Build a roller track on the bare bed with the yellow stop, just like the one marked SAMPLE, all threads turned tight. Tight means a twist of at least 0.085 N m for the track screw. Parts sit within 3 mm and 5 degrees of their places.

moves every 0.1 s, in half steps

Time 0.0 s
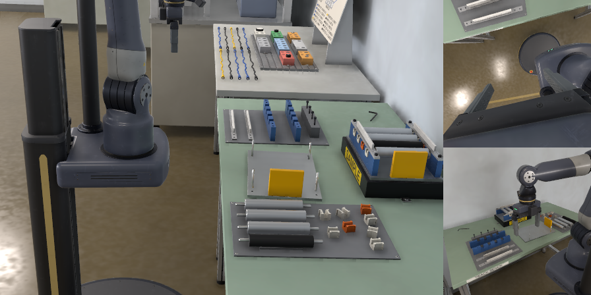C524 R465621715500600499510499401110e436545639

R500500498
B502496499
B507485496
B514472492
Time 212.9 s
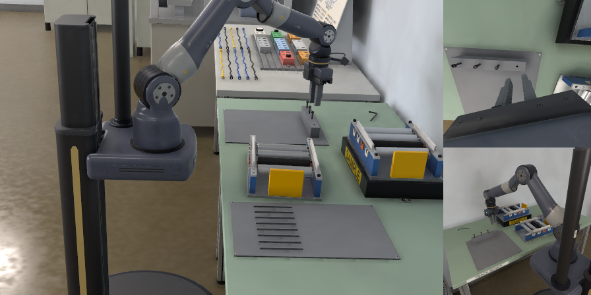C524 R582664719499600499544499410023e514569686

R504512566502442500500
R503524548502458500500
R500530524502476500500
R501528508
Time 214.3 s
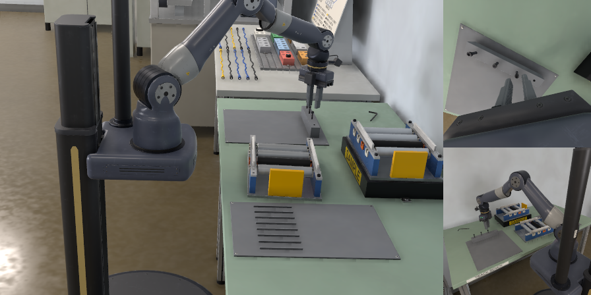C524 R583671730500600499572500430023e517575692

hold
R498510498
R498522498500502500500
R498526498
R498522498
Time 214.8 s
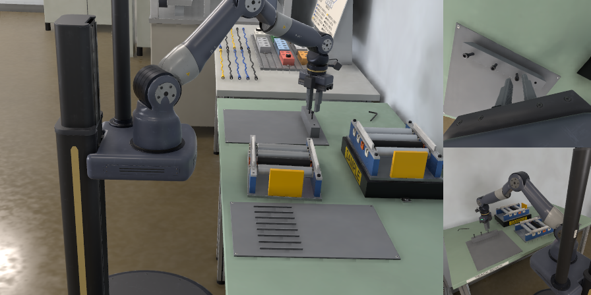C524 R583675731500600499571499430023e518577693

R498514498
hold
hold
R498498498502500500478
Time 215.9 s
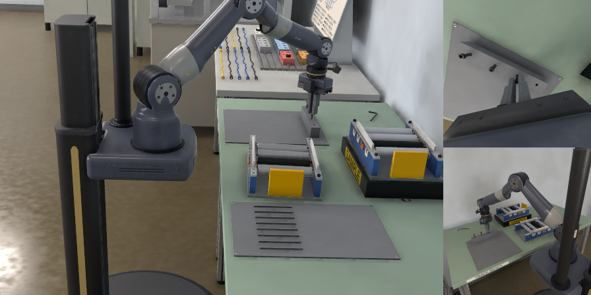C524 R583677731500600499571500430009e519578693

R500484498
R500466498
R498440498
R497420496500498500500
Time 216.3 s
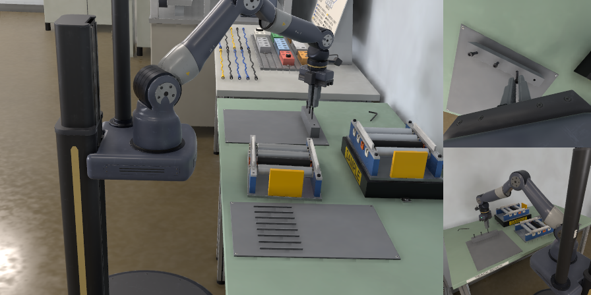C524 R583668731500600499571500430009e517575692

R498412486500486500500
R495422474500474500500
R491440463500464500500
R490458453500454500500
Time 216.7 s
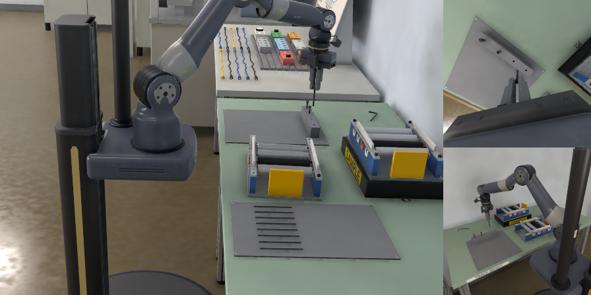C524 R582653725500600500585500447009e512568688

R489474439500438500500
R489484427500422500500
R486490413500408500500
R483496406498400500500
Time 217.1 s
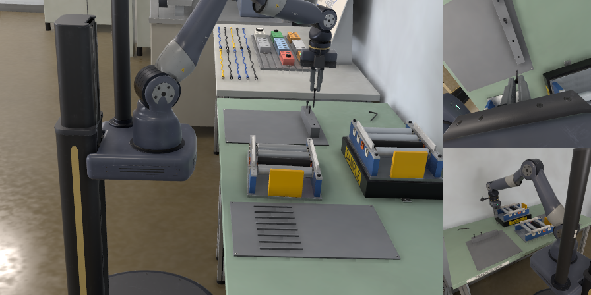C524 R579650709499600500600501505009e507562679

R482498402498396500500
R484498401500394500500
R484498399500394500500
R483498404500398498500
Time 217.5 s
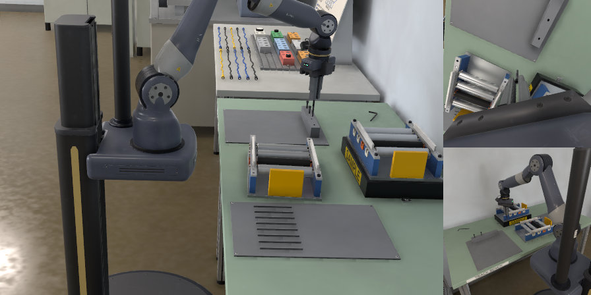C524 R575650688499600500567501574009e502557670

R484498413500406498500
R487502427498420500500
R489514441498436500500
R492524457500454500500
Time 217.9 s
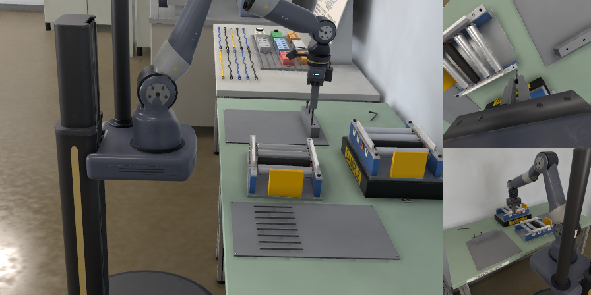C524 R573653673499600500519500598009e499555664

R495530474500474500500
R498528490500488500500
R498518498
hold
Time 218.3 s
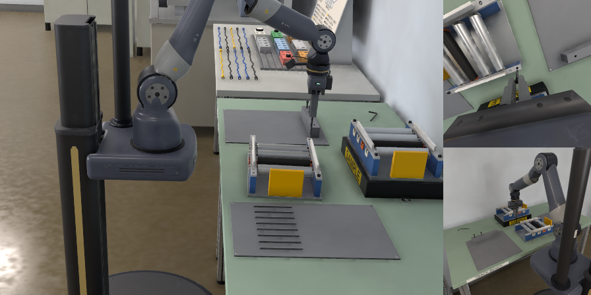C524 R573658671499600500510500599009e501556663

hold
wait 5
R498506500
R498514500
R498520498
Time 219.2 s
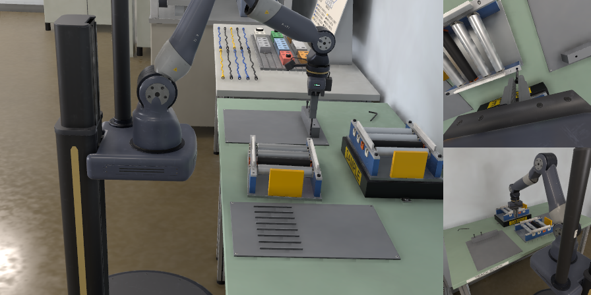C524 R573659671498600500510500599009e502556663

R498520498
R498518498
R498516498
R500514498
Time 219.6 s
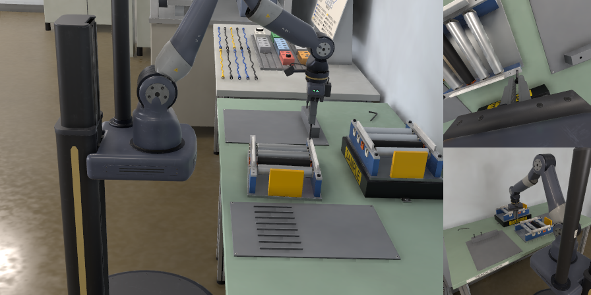C524 R572663671499600500510500599009e504557663

R500510500
R498504500
hold
hold
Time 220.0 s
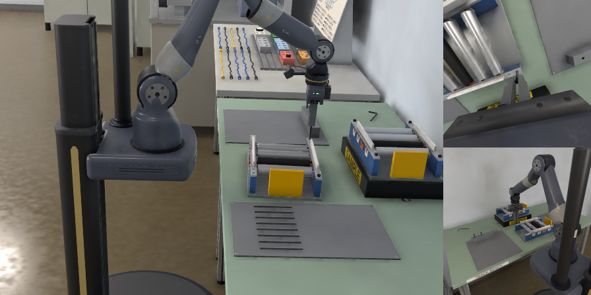C524 R572665671499600500510500599009e505557663

hold
R500508498
R500518498
R498530498
R498538498
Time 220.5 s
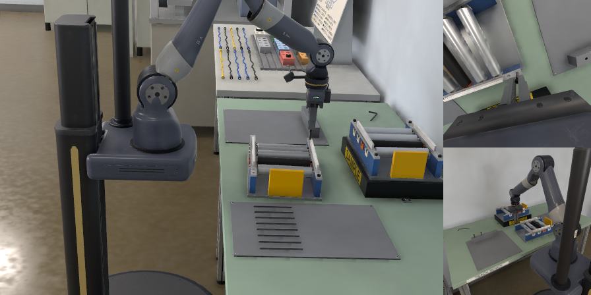C524 R573669671499600500510500599009e507559663

R498538500
R498532500
R498522498
R500514498500500498500
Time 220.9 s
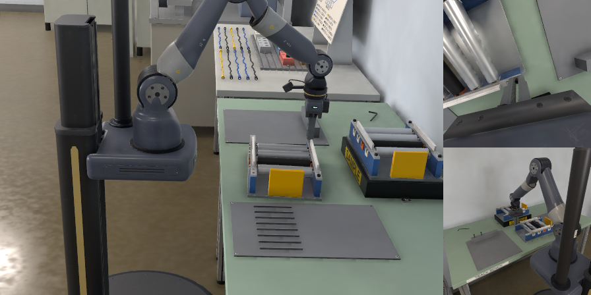C524 R572676671499600500510500599009e510561664

hold
R498504498
hold
hold
R498504498500532500500
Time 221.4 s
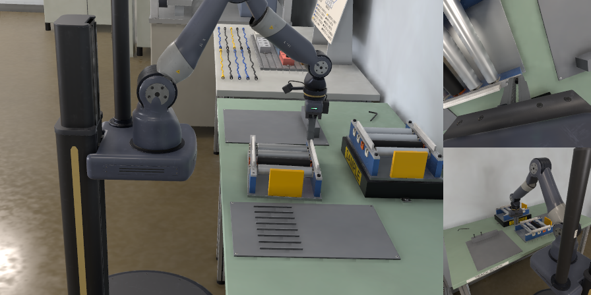C524 R573676671499600500510500599009e510561664

R498504498500566500500
R498504498500592500500
R498504498500610500500
R498504498500616502500
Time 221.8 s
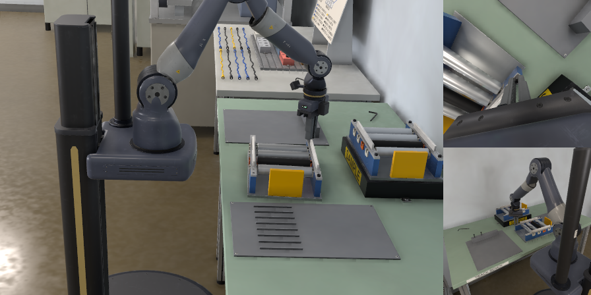C524 R573676671500600500567500574009e510561664

R498504498500620502500
R498504498500620500500
R498504498500618500500
R498504498500618500500
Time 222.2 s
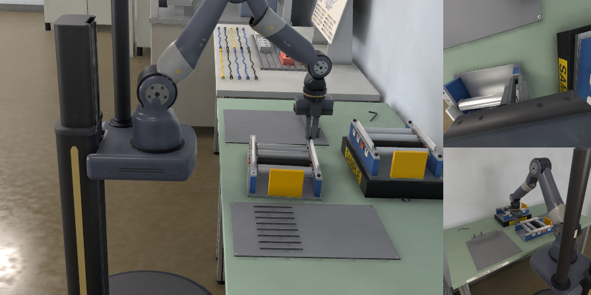C524 R573676671500600500600500496009e510561664

R498504498500620500500
R498504498500620500500
R498504498502620500500
R496504499502618500500
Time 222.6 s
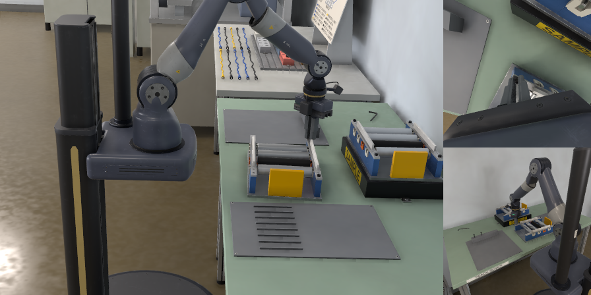C524 R573676671500600500560500420009e510561664

R496504499500618502500
R496502499500618502500
R496502499500618502500
R496502499500620500500
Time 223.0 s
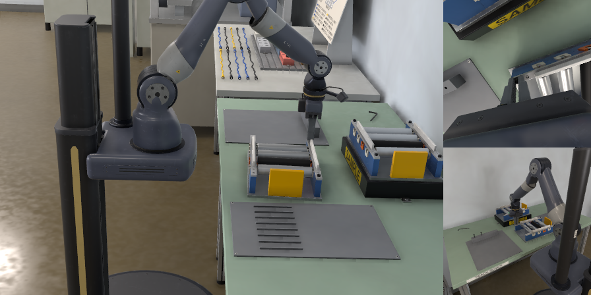C524 R573676671500600499478499402009e510561664

R496502499500620500500
R496502499502620500500
R496502499502620500500
R496502499500620502500
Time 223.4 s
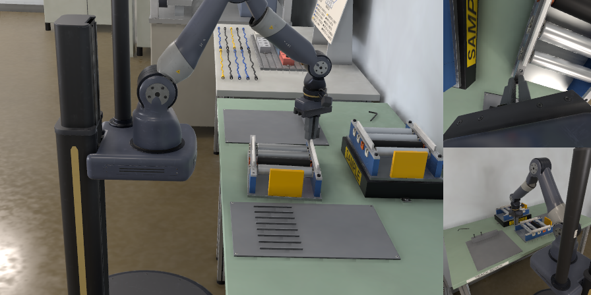C524 R573676671500600499410500455009e510561664

R496502499500618502500
R496502499500618500500
R496502499500618500500
R496502499500618500500
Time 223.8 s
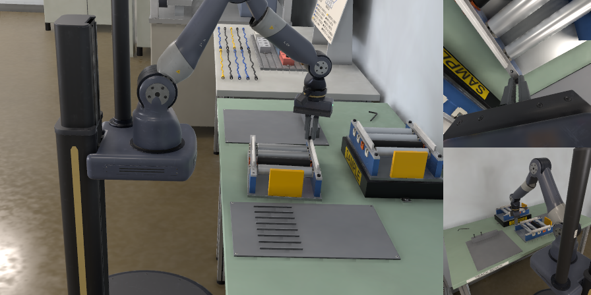C524 R573676671499600499408500539009e510561664

R496502499500618500500
R496502499500602500500
R496502499500576502510
R496502499500516502507
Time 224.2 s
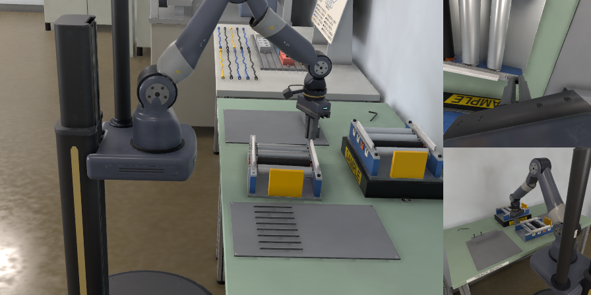C524 R572677671499600499458500591014e511561664

R498500498500454500500
R498498500500412500500
R498496500502392500500
R498496498502384500500
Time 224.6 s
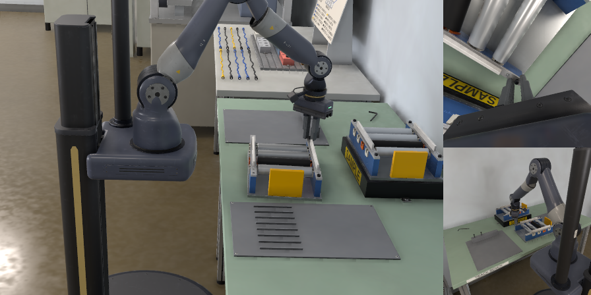C524 R572677671499600500417499556016e511561664

R498496498500384500500
R500496498500382500500
R500498500500382500500
R500498498500382500500
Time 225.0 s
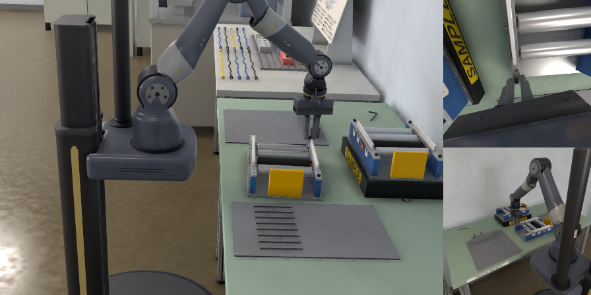C524 R572676671499600499404499472016e510561664

R498498498502382500500
R498498498502382500500
R498500500500384500500
R498500500500382500500
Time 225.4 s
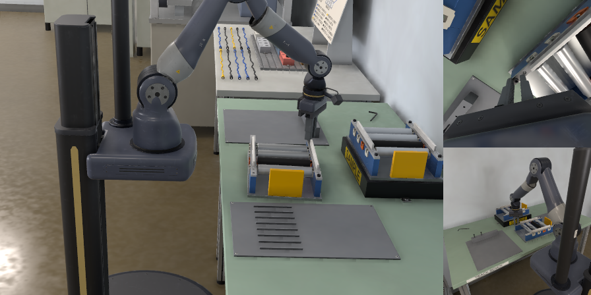C524 R572676671499600500460499408016e510561664

R498498498500382500500
R500498498500384500500
R500500498500384500500
R498500500500382500500
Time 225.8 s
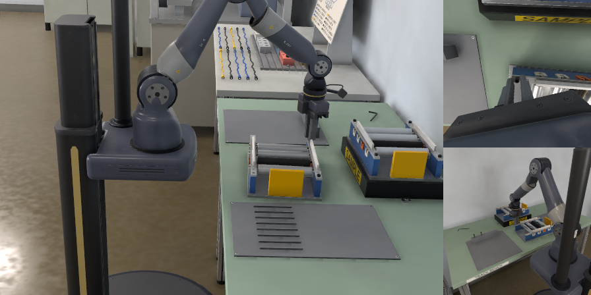C524 R572676671499600499545500411016e510561664

R498498498502382500500
R498498498502382500500
R500498498500382498500
R498500500500382498500
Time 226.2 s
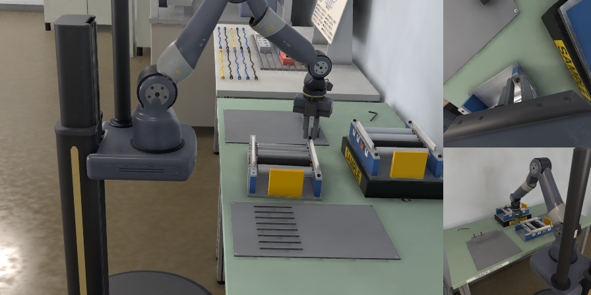C524 R572676671499600500598501478016e510561664

R498500500500382500500
R498498498500382500500
R500498498500384500500
R498498498500382500500
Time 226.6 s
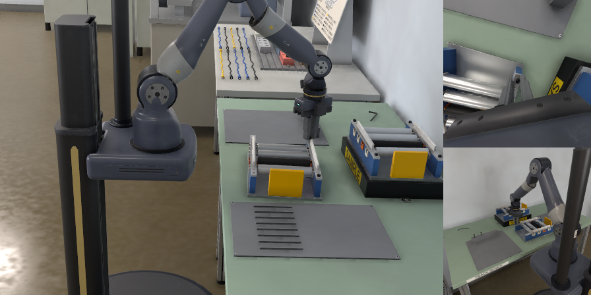C524 R572676671499600500579501561016e510561664

R498500498500386500500
R498500500500400500500
R500500500500420500484
R500498498502454500500
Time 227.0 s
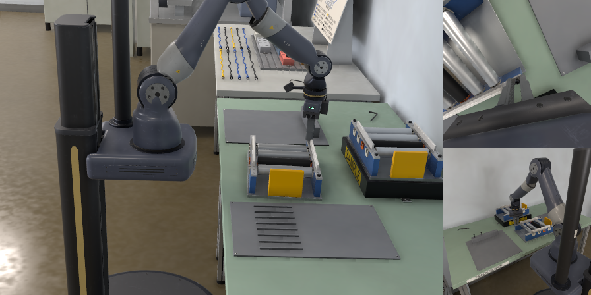C524 R572676671498600499517501599013e510561664

R498498498502486500500
R498498498500498498500
hold
hold
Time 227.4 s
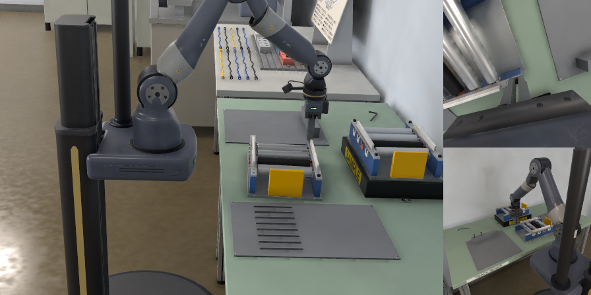C524 R572676671499600500510500599009e510561664

R498498498500532500500
R498498498500566500500
R498498498500592500500
R498498498500608500500
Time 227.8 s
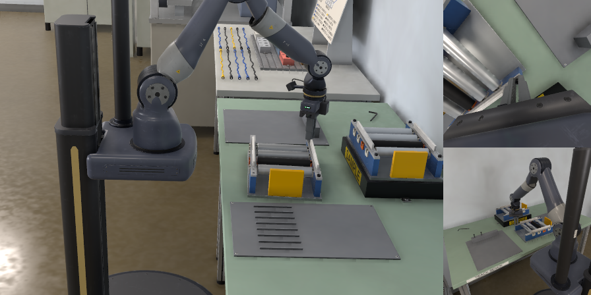C524 R572676671499600500551501586009e510561664

R498498498500616500500
R497498496500616500500
R497498496500616500500
R497498496500618502500
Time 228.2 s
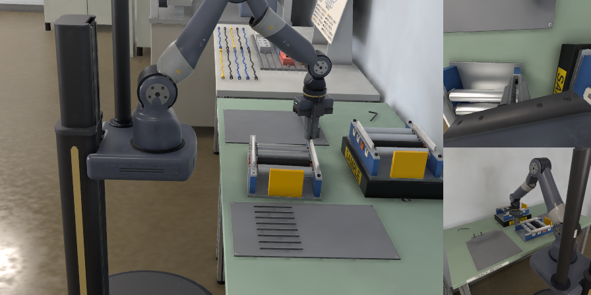C524 R573676672500600500598500518009e510561664

R495498497500618502500
R495498497500618500500
R495498497500618500500
R495498497500618502500
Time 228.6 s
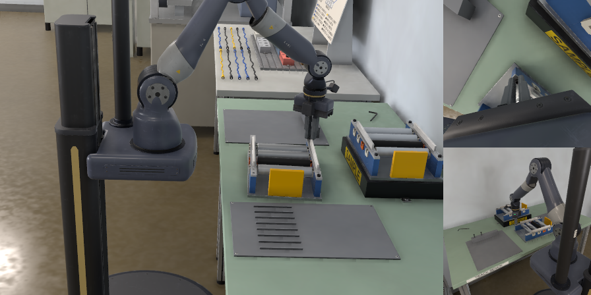C524 R573676672500600500576500435009e510561664

R493498497500618502500
R493498497500618502500
R493498497500616502500
R493498497500616502500
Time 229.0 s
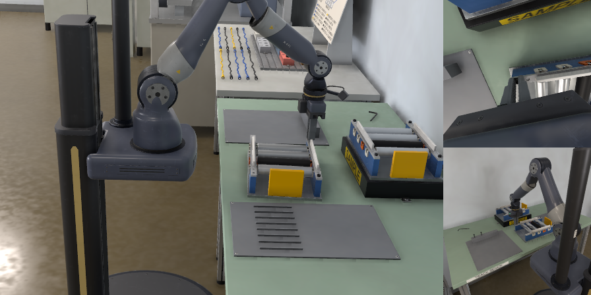C524 R573676671500600500498500400009e510561664

R494498499500616502500
R494498499500618502500
R494498499500616502500
R494498499502616502500
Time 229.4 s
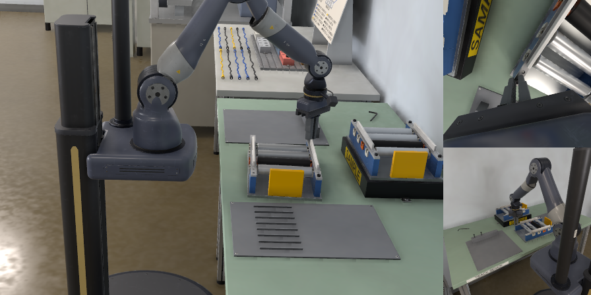C524 R573676671500600499422499437009e510561664

R494498501502618500500
R494498501500618500500
R494498501500618502500
R496498501502618502500
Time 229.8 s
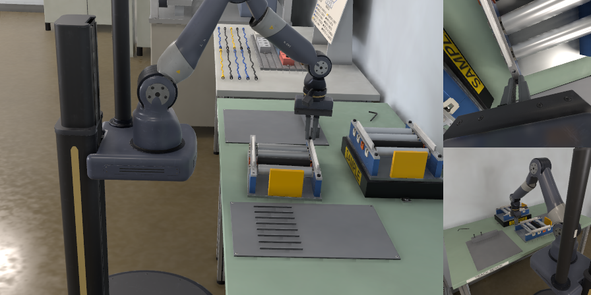C524 R573676671499600499402500520009e510561664

R496498501500618500500
R496498501500616500500
R496498501500598500500
R498498500502574500510
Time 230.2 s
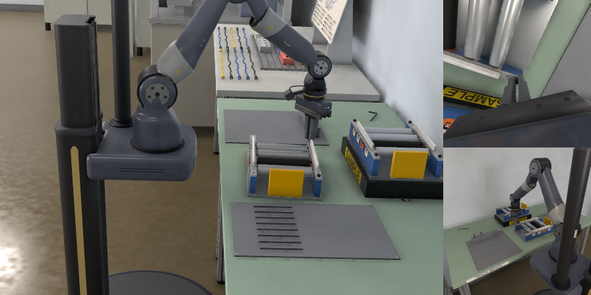C524 R572676671499600499448500585009e510561664

R498498500500514500507
R498498500500454500500
R498498500500412500500
R498498498500390500500
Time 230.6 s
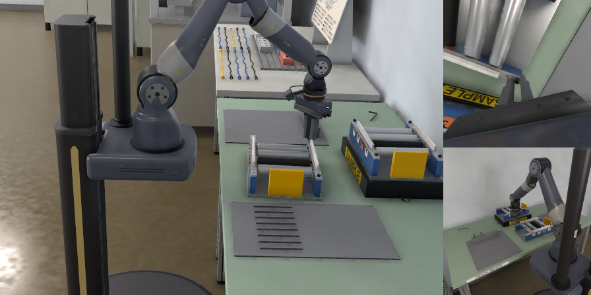C524 R572676671499600499431500572016e510561664

R498498498500384500500
R500498498500382500500
R500500498500382500500
R498500498500382500500
